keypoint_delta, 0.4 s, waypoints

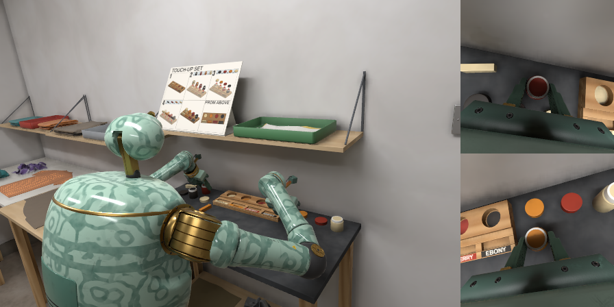R 179 575 1037, 35 83 44, 78 0 -63, 43. L -172 574 1391, 35 83 44, 78 0 -63, 43. Base. Camera 613, -2 28 96, 100 9 0

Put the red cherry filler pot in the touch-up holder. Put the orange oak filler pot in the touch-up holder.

R500485500508500493493500505 L528468480493501507507501495
